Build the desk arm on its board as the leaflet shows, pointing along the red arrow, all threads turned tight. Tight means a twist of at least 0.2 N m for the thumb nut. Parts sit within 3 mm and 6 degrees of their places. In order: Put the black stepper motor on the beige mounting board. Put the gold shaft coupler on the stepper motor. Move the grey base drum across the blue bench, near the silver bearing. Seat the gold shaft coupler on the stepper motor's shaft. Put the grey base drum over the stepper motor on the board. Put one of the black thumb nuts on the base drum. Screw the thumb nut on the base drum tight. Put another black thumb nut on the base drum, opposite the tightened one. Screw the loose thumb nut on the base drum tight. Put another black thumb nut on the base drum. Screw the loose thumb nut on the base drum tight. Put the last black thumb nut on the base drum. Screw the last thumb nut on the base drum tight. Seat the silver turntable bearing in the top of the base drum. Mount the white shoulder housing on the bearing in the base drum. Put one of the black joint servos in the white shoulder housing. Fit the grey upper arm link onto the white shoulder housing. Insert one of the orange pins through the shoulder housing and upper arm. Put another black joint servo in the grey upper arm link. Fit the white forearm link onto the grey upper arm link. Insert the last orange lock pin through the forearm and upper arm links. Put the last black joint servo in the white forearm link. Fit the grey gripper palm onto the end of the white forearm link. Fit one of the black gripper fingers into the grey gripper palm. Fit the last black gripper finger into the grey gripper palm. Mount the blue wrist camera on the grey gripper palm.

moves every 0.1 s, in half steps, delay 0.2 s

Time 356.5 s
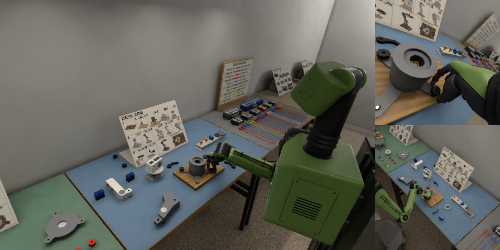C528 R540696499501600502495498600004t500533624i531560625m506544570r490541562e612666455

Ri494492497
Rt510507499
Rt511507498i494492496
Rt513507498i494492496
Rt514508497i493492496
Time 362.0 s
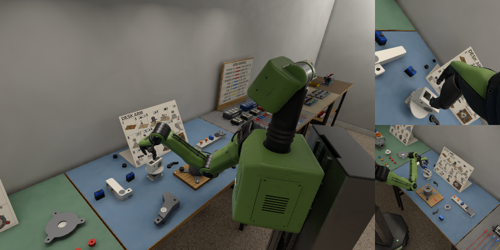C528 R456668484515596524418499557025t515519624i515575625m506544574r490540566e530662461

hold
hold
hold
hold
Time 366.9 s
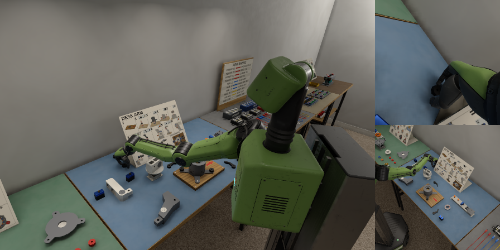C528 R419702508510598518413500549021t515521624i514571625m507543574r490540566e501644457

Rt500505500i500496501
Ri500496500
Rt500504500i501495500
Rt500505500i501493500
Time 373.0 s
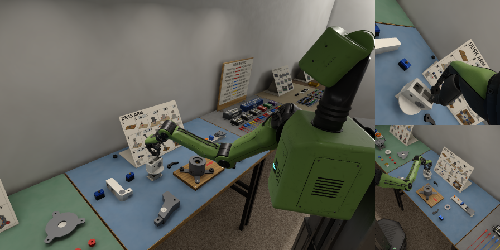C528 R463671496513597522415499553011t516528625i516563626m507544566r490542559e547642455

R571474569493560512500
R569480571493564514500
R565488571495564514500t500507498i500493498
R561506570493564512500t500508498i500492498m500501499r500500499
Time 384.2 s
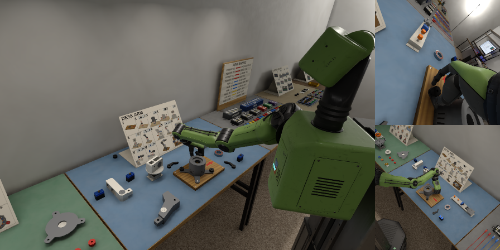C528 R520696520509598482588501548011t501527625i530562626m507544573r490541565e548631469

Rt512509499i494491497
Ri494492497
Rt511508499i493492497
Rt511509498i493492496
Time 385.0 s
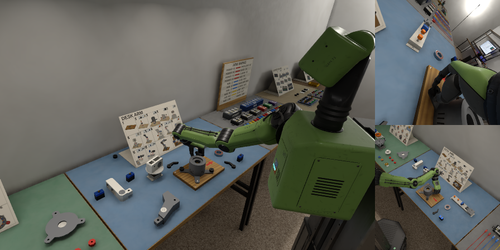C528 R520696520509598482588500548007t507530625i524560626m507544573r490541565e548631469

Rt509513496
Rt504499500i498502500
Rt503496500i498504500
Rt502495500i498505500
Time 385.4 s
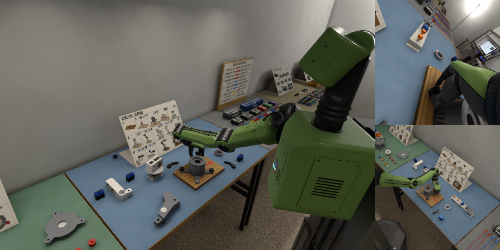C528 R520696520509598482588501548010t514528625i517562626m507544573r490541565e548631469

Rt498496500i502504500
Rt490500500i509501500
Rt484505500i514496500
Rt484508500i514492500
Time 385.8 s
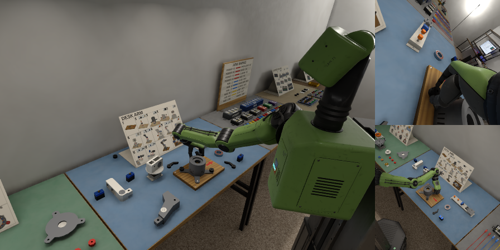C528 R520696520509598482588501548017t516523625i515567626m507544573r490541565e548631469

Rt492509500i507492499
Rt502511500i499490498
Rt510513499i494488497
Rt510512499i493488497
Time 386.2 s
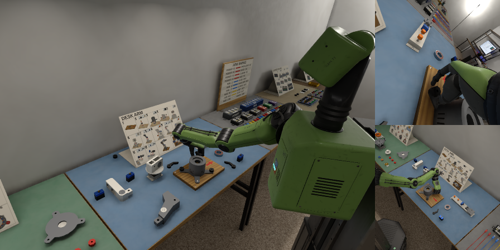C528 R520696520509598482588501548010t499528625i530562626m507544573r490541565e548631469

Rt512507499i495492497
Ri494492497
Rt512507498i494492496
Rt512509498i494492496
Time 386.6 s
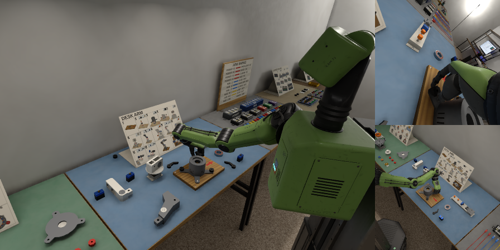C528 R520696520509598482588501548002t502533625i528557626m507544573r490541565e548631469

Rt512510497i494492496
Rt512511497i494491496
Rt512512496i495490496
Rt511513496i497489496
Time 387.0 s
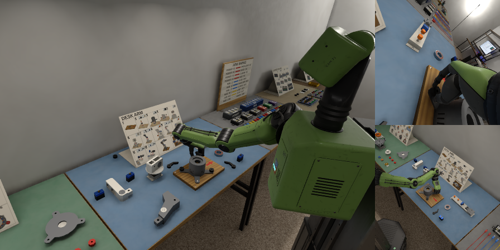C528 R520696520509598482588500548008t507529625i523560626m507544573r490541565e548631469

hold
Rt505498500i498503500
Rt504495500i498505500
Rt501495500i500505500
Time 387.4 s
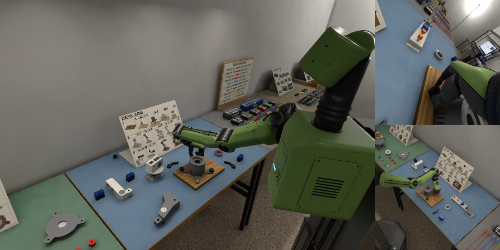C528 R520696520509598482588501548010t513528625i516562626m507544573r490541565e548631469

Rt493497500i506502500
Rt486502500i512498500
Rt484507500i515493500
Rt489509500i511492500
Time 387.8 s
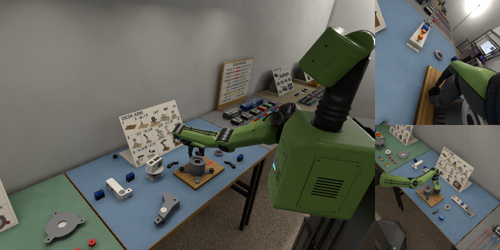C528 R520696520509598482588501548017t515523625i517567626m507544573r490541565e548631469

Rt498510500i503491499
Rt506512499i495489497
Rt510513499i492487496
Rt511508499i494491497
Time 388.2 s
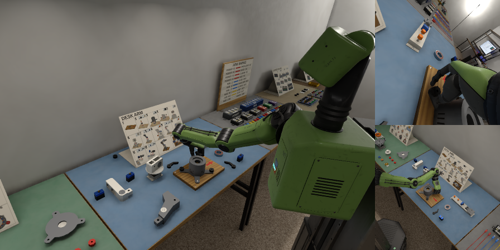C528 R520696520509598482588501548005t499531625i532559626m507544573r490541565e548631469

Rt511507499i495492497
Rt511507499i494492497
Rt512508498i494492496
Rt512509498i493492496
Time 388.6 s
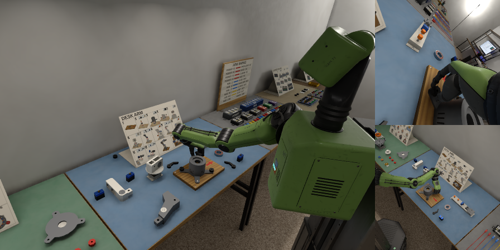C528 R520696520509598482588500548003t503532625i528557625m507544573r490541565e548631469

Rt513510497i493491496
Rt513511497i494490496
Rt512513496i495489496
hold
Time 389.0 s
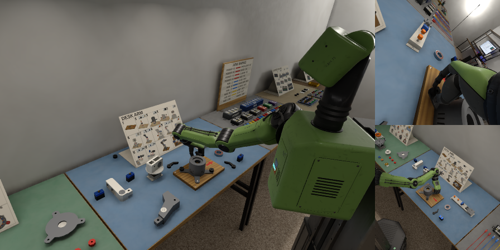C528 R520696520509598482588501548009t507529625i522561626m507544573r490541565e548631469

Rt506499500i498502500
Rt504496500i499505500
Rt502495500
Rt496497500i504503500
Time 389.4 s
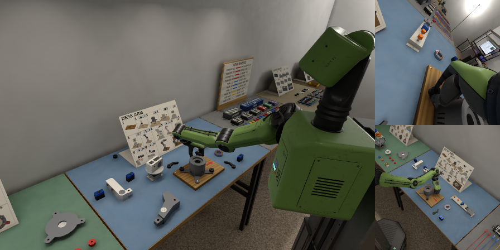C528 R520696520509598482588501548011t514527625i515563626m507544573r490541565e548631469

Rt488501500i510500500
Rt484506500i515495500
Rt485508500i513493500
Rt494509500i506491499
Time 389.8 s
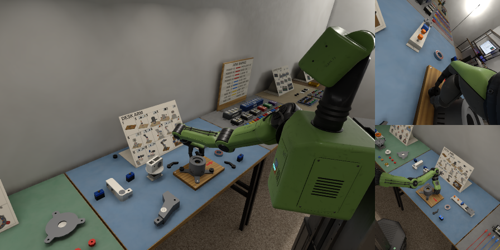C528 R520696520509598482588501548018t514523625i517567626m507544573r490541565e548631469

Rt504511499i498489498
Rt510513499i493487497
Rt512508499
hold
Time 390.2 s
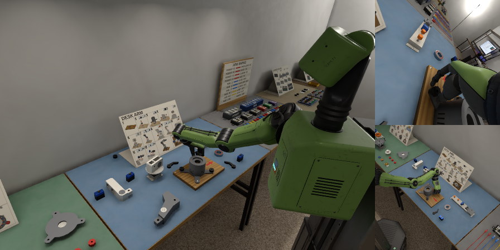C528 R520696520509598482588501548003t500532625i530557625m507544573r490541565e548631469

Rt511508499i494492496
Rt511508499i493492496
Rt513509498i493492496
Rt513510497i493491496
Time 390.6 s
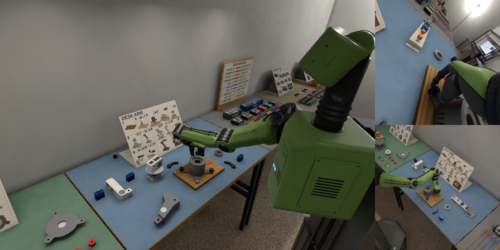C528 R520696520509598482588500548004t503532625i528557626m507544573r490541565e548631469

Rt513511497i494490496
Rt513512496i495489495
Rt511514496i497488496
Rt507500500i497501500
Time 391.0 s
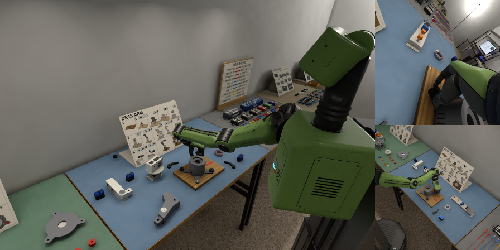C528 R520696520509598482588501548010t508528625i520561626m507544573r490541565e548631469

Rt505497500i499503500
Rt504495500i499504500
Rt500497500i502503500
Rt492499500i508501500
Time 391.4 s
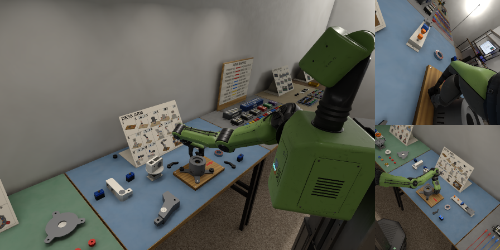C528 R520696520509598482588501548013t515526625i515565626m507544573r490541565e548631469

Rt485504500i513497500
Rt484507500i515493500
Rt490509500i509492499
Rt500510499i501490498
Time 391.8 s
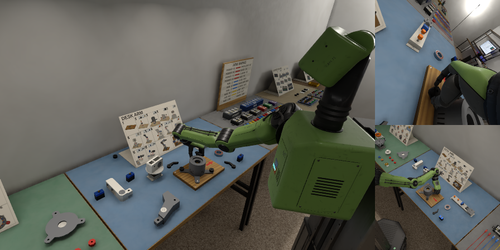C528 R520696520509598482588501548017t509524625i523566626m507544573r490541565e548631469

Rt508513499i494488497
Rt510513498i492487496
Rt511508499i494491497
Rt511508499i494492497
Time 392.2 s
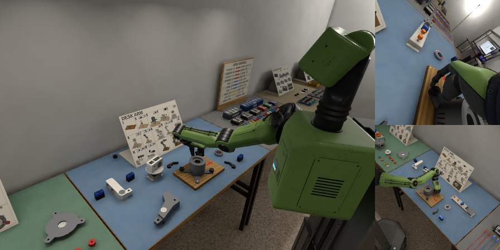C528 R520696520509598482588501548003t501532625i530556625m507544573r490541565e548631469

Rt512508499
Rt512510498i494492496
Rt512511497i493491496
Rt512511497i493491496
